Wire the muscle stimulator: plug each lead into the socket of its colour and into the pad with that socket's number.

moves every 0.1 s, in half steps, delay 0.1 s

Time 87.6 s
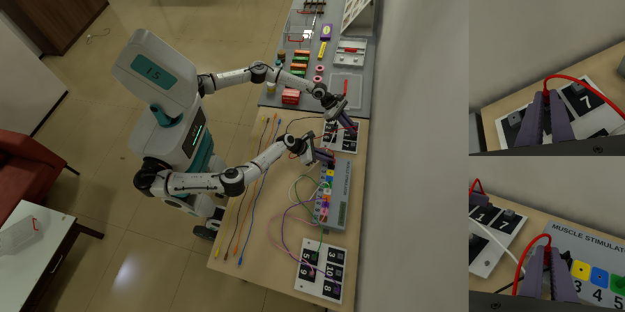C557 R567763392577563498496501400010e465700342 L601768430561564453438501422010e492709487

hold
hold
R498528496499502509500 L496540502506502509500
R500516497498502506500 L497524500502502504500
R501508498498502503500 L500510500502500501500
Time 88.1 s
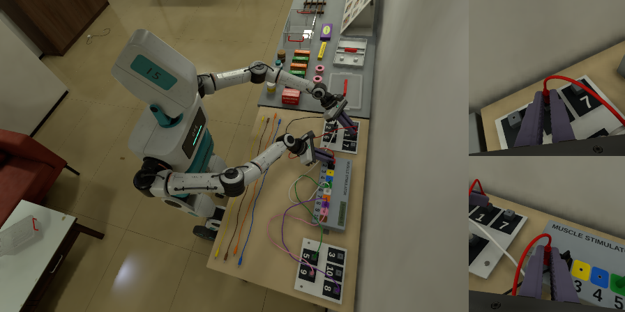C557 R567763392577563498496501400010e465700342 L601768430561564452438501422010e492709488

R501500498 L501498498502500501500
R501498498 L501496498
R501498498500500500500
hold
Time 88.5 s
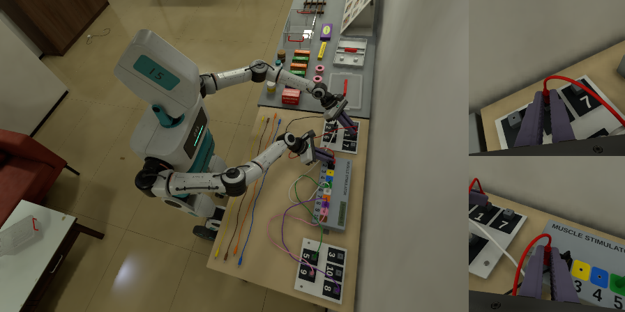C557 R567763392576564497496500400010e465699342 L601768430560564452437501422010e492708489

L501496498498500499500
hold
hold
R501498498501500498510 L501496498500500497510
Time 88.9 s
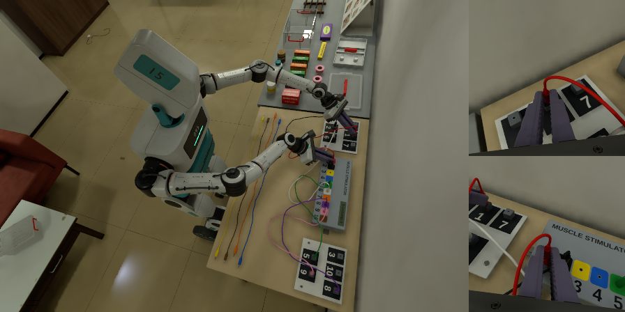C557 R567763392577564497496500400010e465699342 L601768430560564452437501422010e492708489

R501498498501500498509 L501496498500500497509
L501498498
R500500500
R500502500
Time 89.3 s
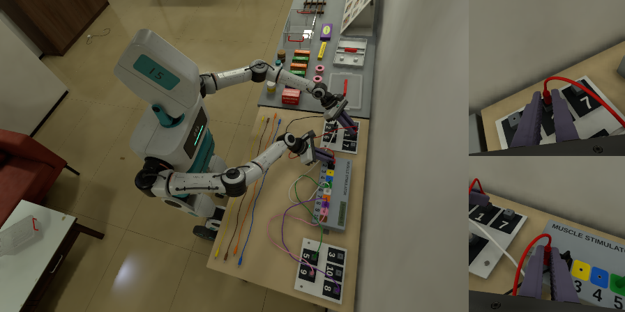C557 R567763392577564497496501400018e465699341 L601767430561563452437501422020e492708489

hold
R498502499 L498502503
R488494499 L490494508
R478486499499500502500 L484486513502502501500
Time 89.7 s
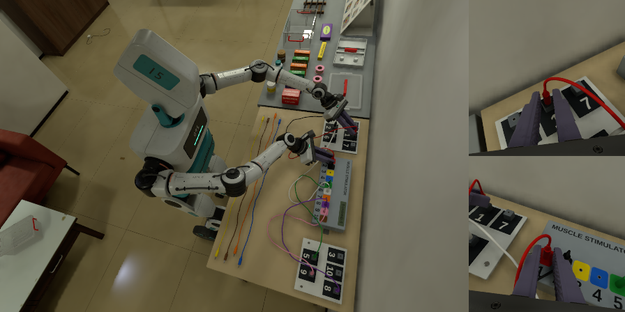C557 R567763392577564497496501400019e465699341 L601768430561563452437501422019e492708489

R465474495493492510500 L472474519512508504500
R452466485486486520500 L460468526521512508500
R435460471483482525500e491436454 L454460527528516510500
R421458459483482525500 L450462529529516511500
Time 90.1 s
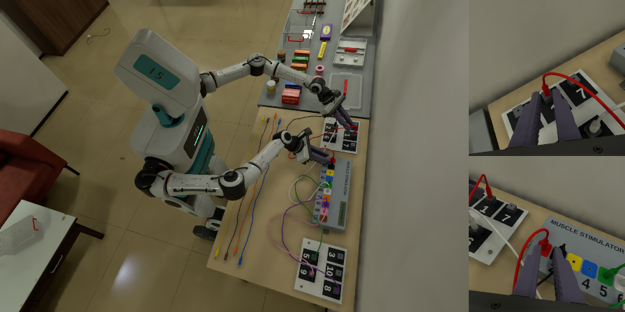C557 R558757389571570498503494400019e464689332 L594762435556570456433507427019e489699497

R417462444483482525500 L449464528528516510500
R418470435482482526500 L447468526528516510500
R422476430482482526500 L444470524528516510500
R424482427482482526500 L441472525528516510500
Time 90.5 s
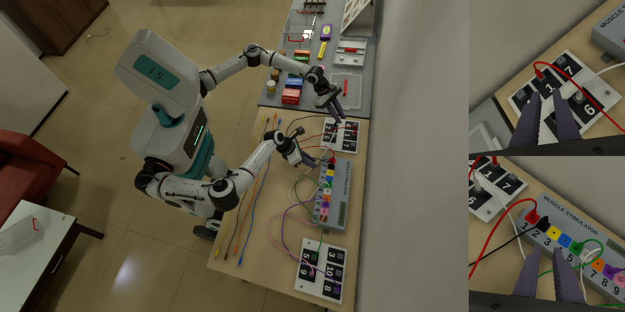C557 R542750379560580497517483403019e460680321 L584755440547581464424516436019e487693501

R424486424483482525500 L441476522528516510500
R425488423484484526500 L441480522529516511500e490468508
R427492419483484527500 L438482522529518511500e491468506
R427494419482482526500 L438484522528518510500e490472508
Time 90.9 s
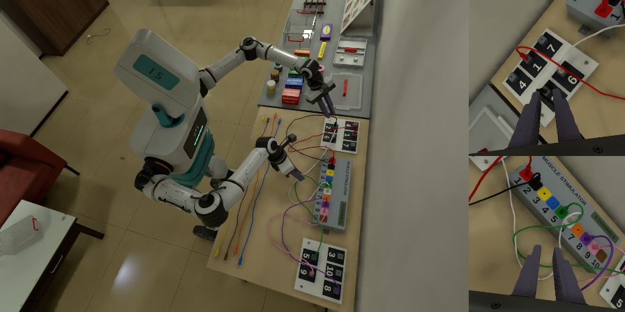C557 R524746360543590492535475410019e449673304 L569748446537591479415523452019e484684505

R427498419482482526500 L436488521528516510500
R428498418482482526500 L436492521528516510500
R428500418482482526500e460486462 L436494521528516510500
R427502419482484526500e461488465 L436496521528516510500
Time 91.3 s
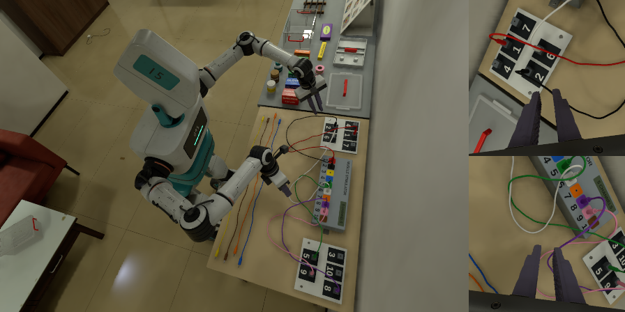C557 R510745345530594486550472418019e443671297 L557746450530595493409526466019e482681506

R427504419483484525500e461494465 L435500523529516511500
R427504419483482525500e460498467 L433504522529514511500
R429508421482482526500e464498472 L435506520528514510500
R429510421482484526500 L436508521528516510500
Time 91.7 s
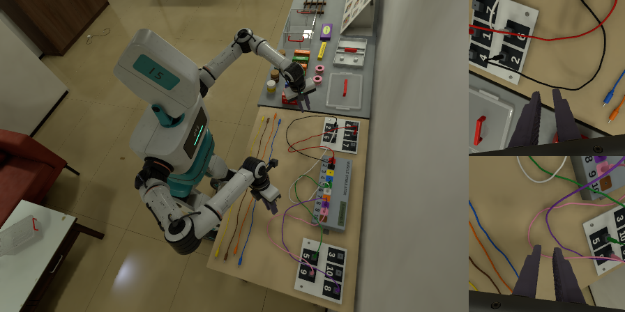C557 R492745325513596475568473431019e431670287 L541746455523597512404525485019e480677507

R429514421483484525500 L438514522528516510500
R429516421483482525500 L439518521528516510500
R430522422483482525500 L440526519529516511500
R432528423483484525500 L443532519529516511500
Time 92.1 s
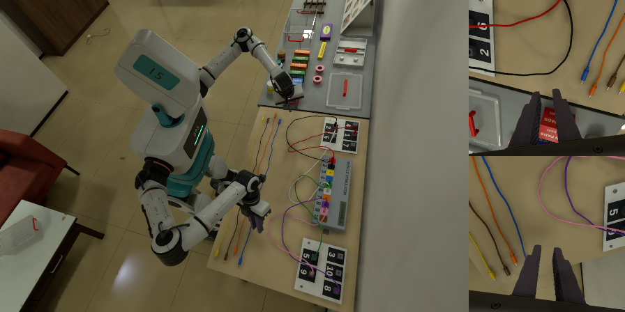C557 R476749308500593464580479445019e422672280 L527749460520594530402520502019e481677506

R434540424480484525500e472516480 L449542518528514510500e516500477
R439548430480482525500e482520485 L455548515528514510500
R449558444483482525500e497524490 L465556512528516510500
R461566458483482525500e519524501 L473560508528516510500
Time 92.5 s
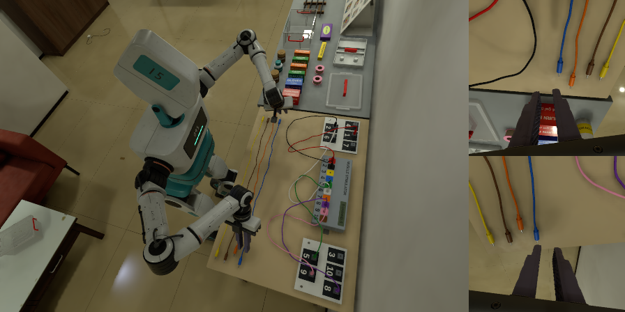C557 R463758292489586450590488459019e418677276 L517759463518586547402511517019e486678499

R478562475483482525500e543522516 L484556506528516510500
R492548490485484521500e555518526 L493546503526514508500
R498524499491490513500e536510518 L497526500514510505500
R500506500
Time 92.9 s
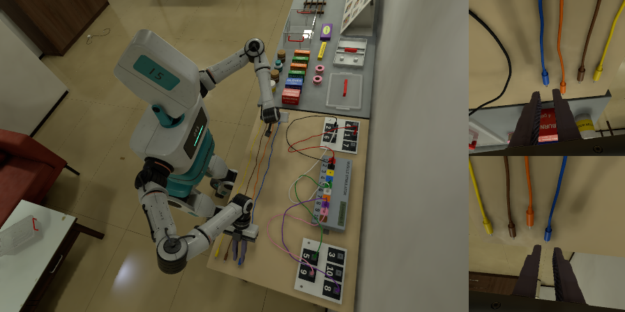C557 R458769287482578440595498470019e426680279 L514769464518578560404501528019e491682490

L499500502500500500500
L500500500
hold
R499502502 L500502500
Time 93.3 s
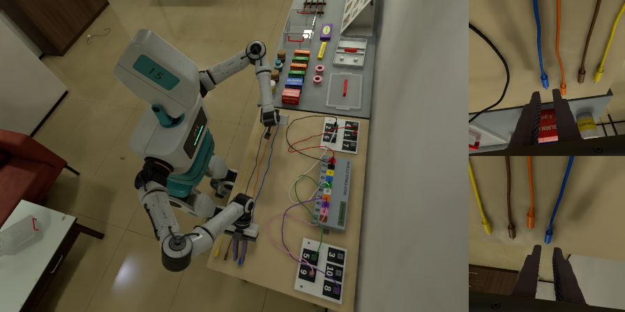C557 R458770287482577439596500471019e427681280 L513770464519577562404500530019e492682488

R500514503500502500500 L501512498
R503526502 L502524497
R504530501500502500500 L502530497
R500528500 L501528498
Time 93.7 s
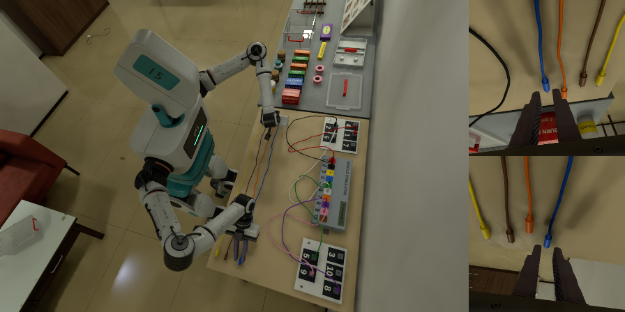C557 R459773288481577439596500471019e429682281 L514773464519577562404500529019e493684487

R500522500 L500522500
R500514500 L500514500
R500508500 L500508500
hold
